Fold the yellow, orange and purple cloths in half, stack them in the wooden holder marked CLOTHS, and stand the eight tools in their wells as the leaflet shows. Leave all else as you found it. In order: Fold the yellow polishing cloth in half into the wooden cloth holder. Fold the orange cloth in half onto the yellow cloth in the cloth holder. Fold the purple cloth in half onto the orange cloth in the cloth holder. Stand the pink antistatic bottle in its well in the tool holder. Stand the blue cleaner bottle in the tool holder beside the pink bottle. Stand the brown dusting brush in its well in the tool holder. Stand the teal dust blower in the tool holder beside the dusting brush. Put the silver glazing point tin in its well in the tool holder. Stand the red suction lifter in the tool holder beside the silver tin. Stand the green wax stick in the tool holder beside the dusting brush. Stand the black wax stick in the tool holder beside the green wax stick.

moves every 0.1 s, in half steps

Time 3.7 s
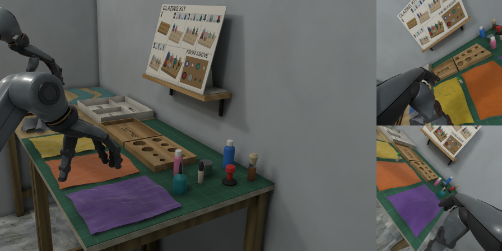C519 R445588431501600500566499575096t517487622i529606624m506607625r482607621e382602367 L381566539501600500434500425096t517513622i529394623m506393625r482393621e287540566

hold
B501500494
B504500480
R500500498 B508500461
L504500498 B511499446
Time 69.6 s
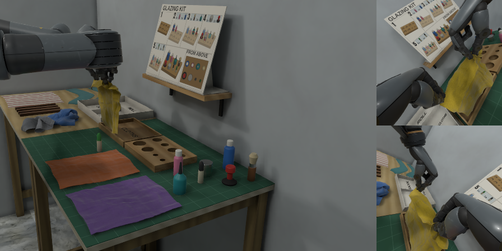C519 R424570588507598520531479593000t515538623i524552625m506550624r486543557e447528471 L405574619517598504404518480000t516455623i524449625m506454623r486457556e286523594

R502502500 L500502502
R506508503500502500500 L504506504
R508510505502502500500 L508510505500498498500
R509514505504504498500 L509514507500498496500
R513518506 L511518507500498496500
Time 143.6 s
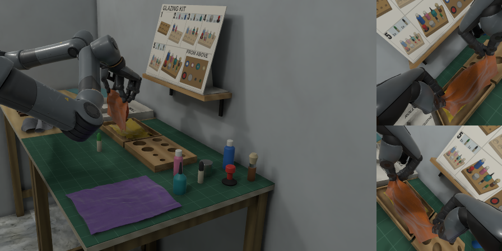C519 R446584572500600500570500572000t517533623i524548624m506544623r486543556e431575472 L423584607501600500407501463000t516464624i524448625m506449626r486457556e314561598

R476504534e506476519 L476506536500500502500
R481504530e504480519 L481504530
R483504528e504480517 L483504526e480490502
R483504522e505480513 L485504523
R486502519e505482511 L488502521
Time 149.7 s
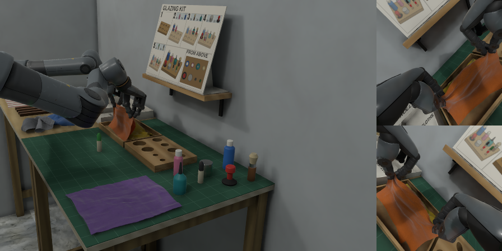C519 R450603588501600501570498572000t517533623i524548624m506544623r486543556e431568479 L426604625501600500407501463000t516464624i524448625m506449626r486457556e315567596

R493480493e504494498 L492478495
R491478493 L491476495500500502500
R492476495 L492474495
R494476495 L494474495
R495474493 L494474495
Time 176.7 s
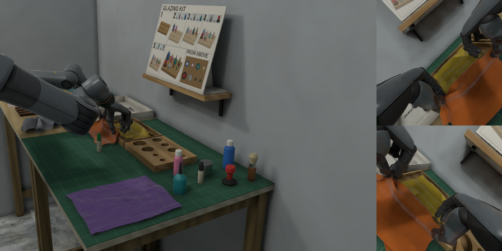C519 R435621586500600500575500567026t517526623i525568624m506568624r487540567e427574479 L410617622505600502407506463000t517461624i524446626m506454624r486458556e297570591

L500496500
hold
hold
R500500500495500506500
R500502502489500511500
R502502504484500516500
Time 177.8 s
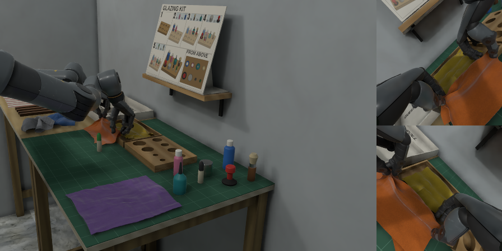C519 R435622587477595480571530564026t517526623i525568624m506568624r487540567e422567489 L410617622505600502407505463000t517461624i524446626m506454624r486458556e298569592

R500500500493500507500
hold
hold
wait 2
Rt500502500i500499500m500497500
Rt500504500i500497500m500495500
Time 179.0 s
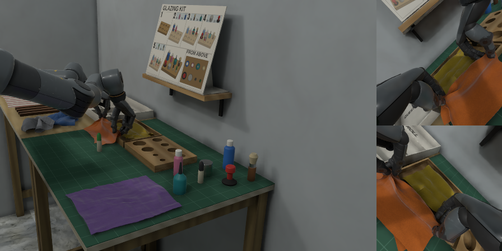C519 R435622587474594477570534563013t517532623i525563624m506560625r487540567e421565491 L410617622505600502407505463000t517461624i524446626m506454624r486458556e298569592

Rt500504500i500496500m500495500
Rt500504500i500496500m500495500
Rt500504500i500496500m500495500
Rt500504500i500496500m500495500
Rt500504500i500496500m500495500
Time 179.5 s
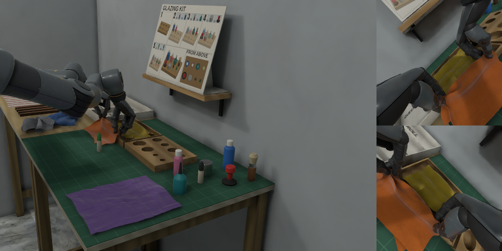C519 R435622587474594477570534563001t517537623i524557624m506552625r487540567e421565491 L410617622505600502407505463000t517461624i524446626m506454624r486458556e298569592

Rt500504500i500496500m500495500
Rt500505500i500495500
Rt500507500i500495500
Rt500503499i499494499
Ri499493499
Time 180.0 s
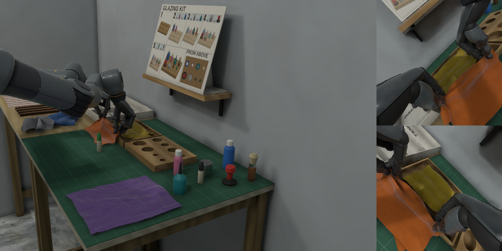C519 R435622587474594477570534563000t516538625i524554626m506551627r487540567e421565491 L410617622505600502407505463000t517461624i524446626m506454624r486458556e298569592

Rt502520493i499490496m500489494r500500498
Rt505535485i499485493m500483490r500500497
Rt507546476i498479489m500479486
Rr500500497
Rr500500497
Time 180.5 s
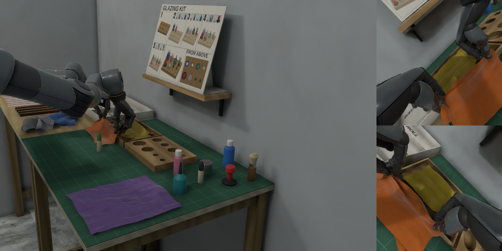C519 R435622587474594477570534563000t516540624i524552625m506550626r487540564e421565491 L410617622505600502407505463000t517461624i524446626m506454624r486458556e298569592

Rr500500497
Rr500500497
Rr500500497
hold
Rr500501497
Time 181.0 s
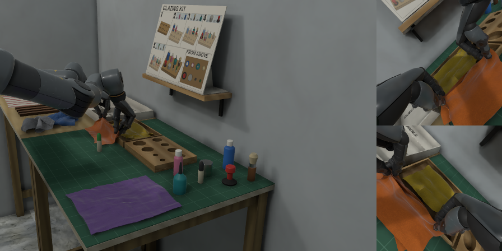C519 R435622587474594477570534563000t516540624i524552625m506550626r487541559e421565491 L410617622505600502407505463000t517461624i524446626m506454624r486458556e298569592

hold
R500498500
Rr500501499
R500498498
R500498498r500501499
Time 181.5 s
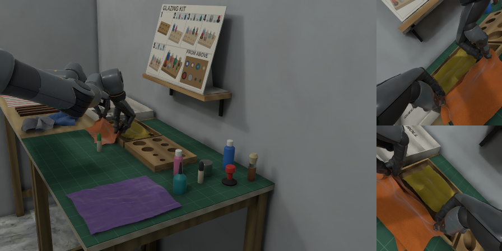C519 R435621587474594477570534563000t516540624i524552625m506550626r487542557e421565491 L410617622505600502407505463000t517461624i524446626m506454624r486458556e298569592

hold
hold
hold
R500496500500500498500 L500498500
R498492498502500496500 L500496500500500502500
R498484498505498494500 L500494498
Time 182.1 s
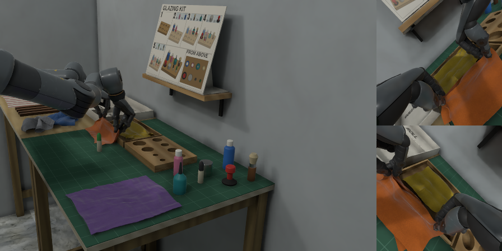C519 R435620587476595478571532563000t516540624i524552625m506550626r486543556e422566491 L410616622504600502407505463000t517461624i524446626m506454624r486458556e298569592

R496478496507498493500e520502482 L498490498500500504500
R495470493509498491500 L498486498497500506500
R495466493509496489500 L498482496
R497464494509496489500 L500478496500500504500
R497462494509498491500 L498476498
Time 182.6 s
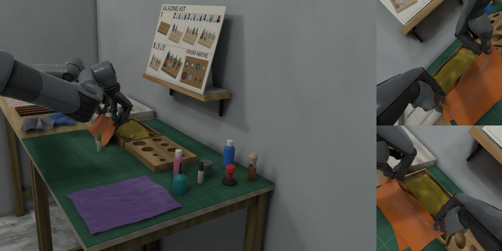C519 R434611586486598486571520567000t516540624i524552625m506550626r486543556e427567485 L410611621501600500407501463000t517461624i524446626m506454624r486458556e299567593

R496462496509498491500 L498472498
R499462494509496491500 L500470498
R501462494507496493500 L502466496
R503460492507496495500 L501462494
R501460492507496493500 L501460494
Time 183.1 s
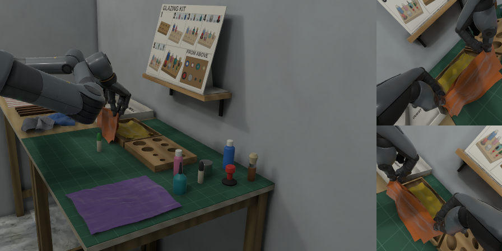C519 R434601585493600494570510571000t516540624i524552625m506550626r486543556e431566481 L410603620500600501407501463000t517461624i524446626m506454624r486458556e299564595

R503464492505498492500 L503462494
R505464492505500494500 L504464496
R509464493505500494500e515486490 L508464497
R517466494505500494500 L517466496
R523468496504500496500 L522468498
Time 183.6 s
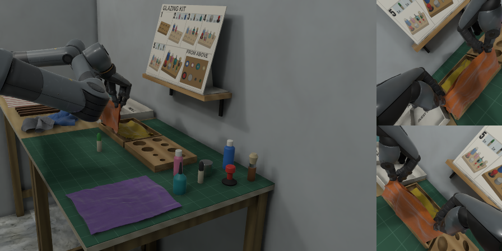C519 R437591583499600498570502571000t516540624i524552625m506550626r486543556e434564478 L413593619500600500407501463000t517461624i524446626m506454624r486458556e301561596

R528476499504500496500 L528476501
R528486503 L530486505
R525496507 L525498507
R523504507 L521506506
R516508504 L515508506
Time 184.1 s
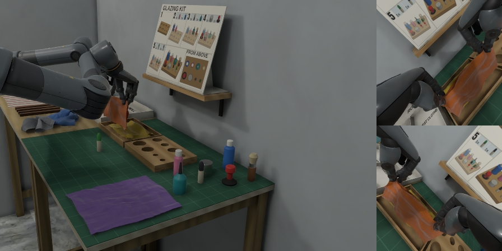C519 R444589584500600500570500571000t516540624i524552625m506550626r486543556e436562478 L420591620500600500407500463000t517461624i524446626m506454624r486458556e309561598

R510506503 L509504505500500500500
hold
hold
hold
hold
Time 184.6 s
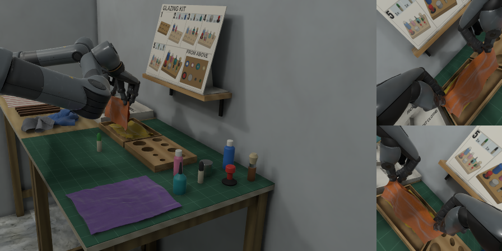C519 R444590585500600500570500571000t516540624i524552625m506550626r486543556e436562478 L421591621500600500407500463000t517461624i524446626m506454624r486458556e310562598

hold
hold
hold
hold
hold
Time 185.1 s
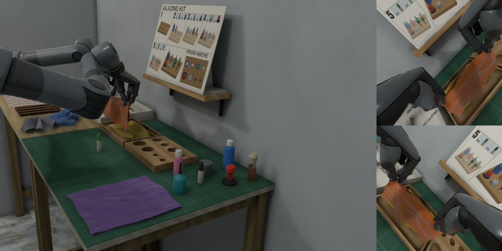C519 R444590585500600500570500571000t516540624i524552625m506550626r486543556e436562478 L421591621500600500407500463000t517461624i524446626m506454624r486458556e310562598

hold
hold
hold
hold
hold
hold
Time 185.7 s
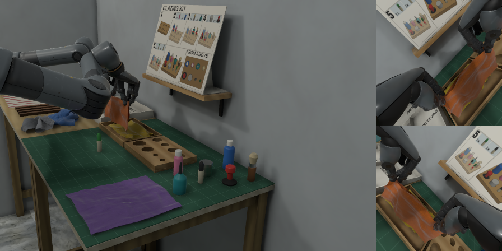C519 R444590585500600500570500571000t516540624i524552625m506550626r486543556e436562478 L421591621500600500407500463000t517461624i524446626m506454624r486458556e310562598

R500502498 L500502500
R500506498 L500506500
R502510498 L500510498
R504514498 L502514498
R504518498 L502518498
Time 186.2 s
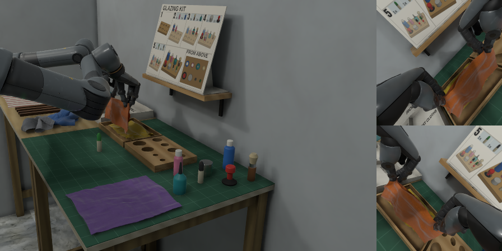C519 R445592585500600500570500571000t516540624i524552625m506550626r486543556e435563478 L421593620500600500407500463000t517461624i524446626m506454624r486458556e310562597

R504524498 L502522500
R504526500 L504526502
R504528502 L506528503
R506528505 L506528505
R507528507 L505526509
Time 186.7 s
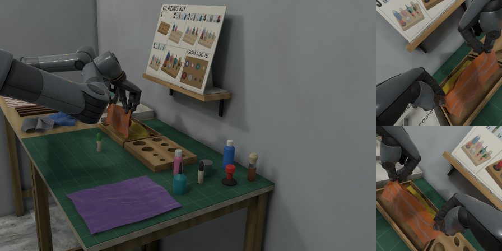C519 R446599585500600500570500571000t516540624i524552625m506550626r486543556e434565478 L422600621500600500407500463000t517461624i524446626m506454624r486458556e311565596

R509526511 L507526511
R511524513 L511524513
R513522513 L515522514
R517520512 L517520514
R519518512 L519520512
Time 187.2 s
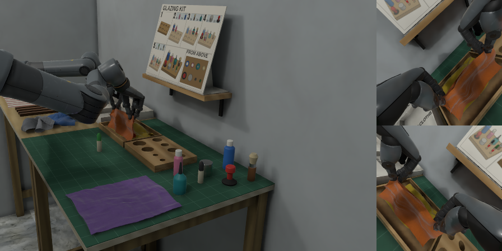C519 R449606589500600500570500571000t516540624i524552625m506550626r486543556e432566480 L425607625500600500407500463000t517461624i524446626m506454624r486458556e315568595

R521518512 L521518512
R521518512 L519516514
R521518512 L519516512
R521516512 L519518512
R521518512 L521520512
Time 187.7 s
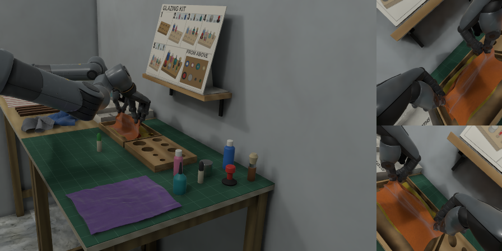C519 R455611592500600500570501571000t516540624i524552625m506550626r486543556e429565484 L431612628500600500407500463000t517461624i524446626m506454624r486458556e322569595

R519518510 L521518512
R519520510 L519520512
R519520510 L519520512
R519520510 L517520510
R517520510 L515518510
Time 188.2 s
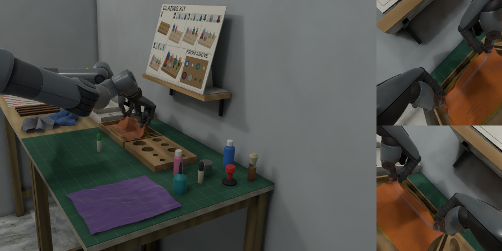C519 R460616596500600500570501571000t516540624i524552625m506550626r486543556e426563489 L436617632500600500407500463000t517461624i524446626m506454624r486458556e329570593

R515518508 L515518508
R513514506 L511516505
R509510505 L509510505
R506508503 L506508505
R502506500
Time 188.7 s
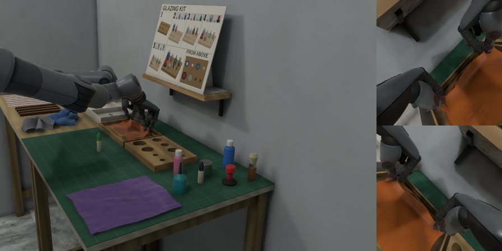C519 R463620597500600500570500571000t516540624i524552625m506550626r486543556e422562493 L439621633500600500407500463000t517461624i524446626m506454624r486458556e333571592

L500502500
hold
hold
hold
R502500500 L502500502
R504500502 L506500505
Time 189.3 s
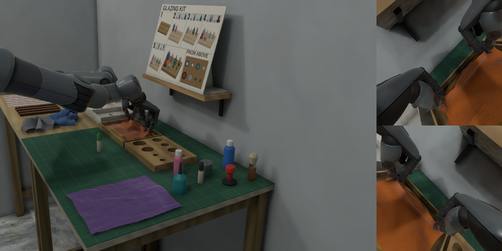C519 R463621598500600500570500571000t516540624i524552625m506550626r486543556e421562493 L440622634500600500407500463000t517461624i524446626m506454624r486458556e333571592

R504498502 L508500505
R504498502 L507500507
R504500502 L507498507
L506498505
L504500502
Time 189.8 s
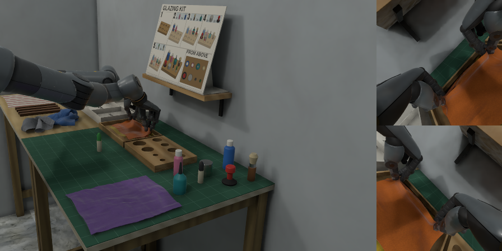C519 R464621598500600500570500571000t516540624i524552625m506550626r486543556e420561495 L442622635500600500407500463000t517461624i524446626m506454624r486458556e336570591

hold
L500500500
hold
Rt507541477i498480490 Lt506459477m500516489
Rt505529486i499488494m500488491r500499502 Lt504470485i499514493m500507493r500500502
Rt502505496i501507500m500506498r500499505 Lt501495496i500497498m500490499r500501505
Rt501486499i501515500m500516498r500498509 Lt500513499i501486500m500479501r500504508
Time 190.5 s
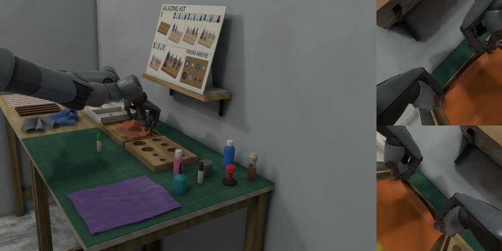C519 R464621598500600500570500571000t517541623i524556625m506554625r487542559e420561495 L442622635500600500407500463000t518459623i524443625m506449622r487458559e337570591

Rt500482500i502517500m500519499r500499508 Lt499518500i501486499m500479502r500503507
Rt499481501i501513499m500516500 Lt499519501i501487500m500482502r500500506
Rt500491501i500505500m500507501r500500503 Lt499508500i501495499m500493500r500499503
Rt500498500m500501501 Li500499500m500499500r500499502
Rt500501500i500499500 Lt500499500
Ri500499500m500499500
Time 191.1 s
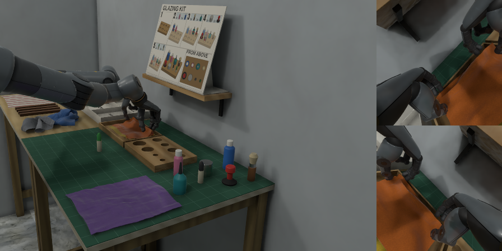C519 R464621598500600500570500571029t517524624i526569625m506570625r487541567e420561494 L442622635500600500407500463029t517476623i526431625m506431625r487460567e337570591

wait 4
R500498500 L500498500
R500490500 L500492500
R500482500 L498482500
R498468498 L496466498e491484511
R495454493 L495454493
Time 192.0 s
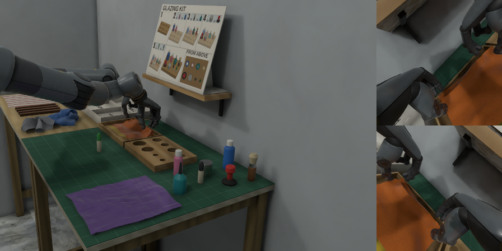C519 R464617598500600500570500571028t517524624i526569625m506569625r487541567e422560493 L442618635500600500407500463029t517476623i526431625m506431625r487460567e335569592

R492448479e544496463 L490448485
R490448467 L485448472500502500500
R487452450500502500500 L480450460500504500500
R485458438500504500500 L477454451500504502500
R485464434500506502500 L477464449498504502500
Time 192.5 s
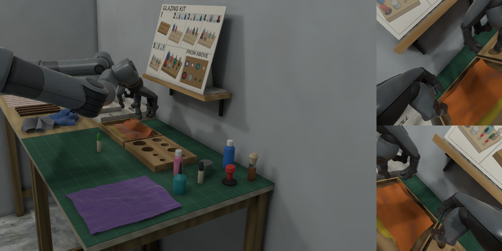C519 R461603588501600501571499570028t517524624i526569625m506569625r487541567e434562480 L437604627500600501406500465029t517476623i526431625m506431625r487460567e328566595

R487472436 L482472448498504500500
R489478438498504500500 L484478448
R491480437498504500500 L486482446500502500500
R491482435498504502500 L488482444500502500500
R493484433500504502500e519508442 L491484441500502502500
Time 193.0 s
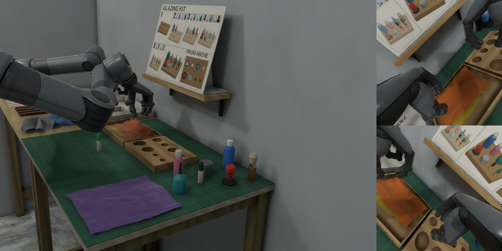C519 R458597571500600500574499567028t517524624i526569625m506569625r487541567e441567464 L433598612501600500406501467028t517476623i526431625m506431625r487460567e321567596

R496486431500504502500 L493486437
R496490429498504502500 L493490437500502500500
R495494433498504500500 L494492441498504500500
R496496441498504500500 L498494447
R498498460 L498498462
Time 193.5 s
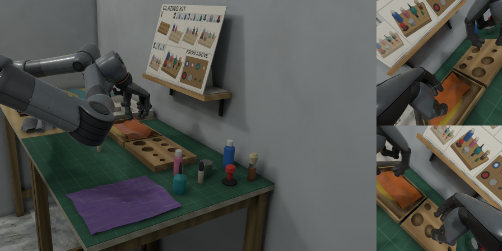C519 R457594553501600500576499565028t517524624i526569625m506569625r487541567e444569448 L432595596500600500405500469028t517476623i526431625m506431625r487460567e320569595

R501500476500502502500 L500500478
R501500490 L501502492
L500500498
hold
hold
hold
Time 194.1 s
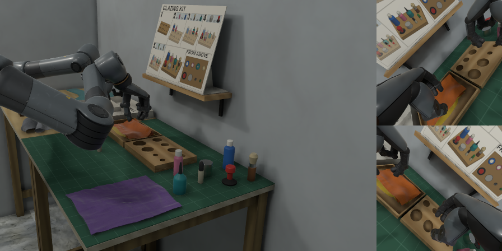C519 R457594549500600500577500564028t517524624i526569625m506569625r487541567e444570445 L432595593500600500405500469028t517476623i526431625m506431625r487460567e320569595

R501500492t500497500i500503500m500502500 L501500494t500503500i500497500m500497500
R504500484t500492500i501508500m500508500 L502500486t500509500i501491500m500491500
R505500472t500487500i501513500m500513500 L505500474t500513500i501487500m500487500e508498501
R506500460 L506500462i501490500
R510502445 L510500449
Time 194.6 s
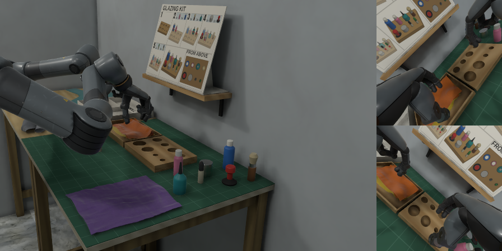C519 R459594542500600500577500564052t517513624i527582625m506582625r487541567e444570440 L433596586500600500405500469053t517488623i527418625m506418625r487460567e322569594

R514502431e498492431 L511500435
R515500419 L512500425
R518500413 L515500419
R516502413 L515500415
R516502413 L515500415
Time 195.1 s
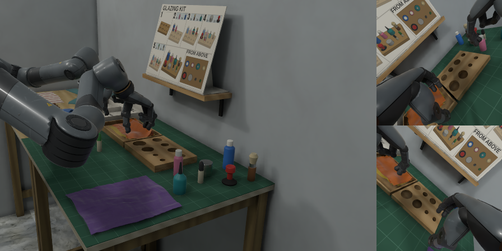C519 R463594520500600501577500564055t517511624i527582625m506583625r487541567e441568418 L437596565500600500405500469055t517489623i527418625m506417625r487460567e331574591

R515502415 L515502415
R515502417 L513502415
R515502419 L513502417
R515504419e464452422 L513502417
R513504421 L513502417
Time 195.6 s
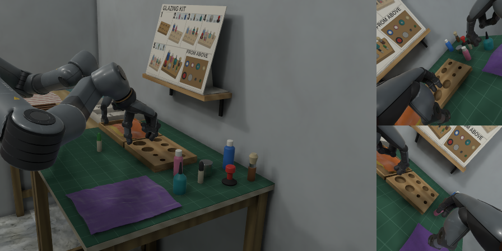C519 R467595498500600500577500564055t517511624i527582625m506583625r487541567e433559394 L441596542500600499405500469055t517489623i527418625m506417625r487460567e344578583

R513504421 L513504417502500500500
R513508421500502500500 L513508415e548502465
R513512419 L514514413
R513518421 L514518413500500498500
R513526423500500498500 L514522413500498498500
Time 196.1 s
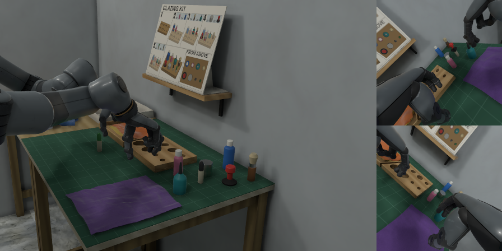C519 R471599477500600501577499564055t517511624i527582625m506583625r487541567e419543378 L445600519500600501405501469055t517489623i527418625m506417625r487460567e357580572

R513532423 L514528413500498498500
R510536425500502498500 L513532415500498496500
R508540428 L511536421500498496500
R503542436500500498500 L508540426500498496500e523506454
R500546446502500498500 L505544436500496496500e517506460
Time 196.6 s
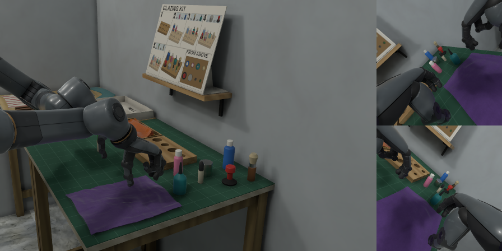C519 R474609458502600502577497564055t517511624i527582625m506583625r487541567e403546369 L449610497503600502406503467055t517489623i527418625m506417625r487460567e366582558

R499554454502500498500 L502550442500496496500e511510459
R496560463500500498500 L499556454500496496500e502514464
R493564473500500498500 L498560464500496496500e497516472
R496554485 L498554480e494512481
R498542496 L499542492498498498500e493508491
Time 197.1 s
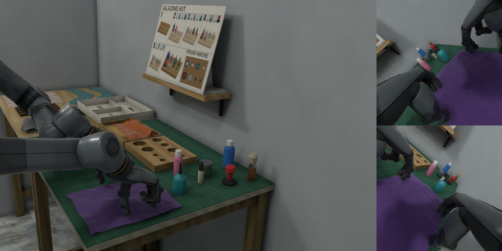C519 R473624450504600503577495564055t517511624i527582625m506583625r487541567e396552368 L449624487505600503407506463055t517489623i527418625m506417625r487460567e367585549

R500528500 L498528500
R500518502 L498518502500500500500
L500508502
hold
hold
hold
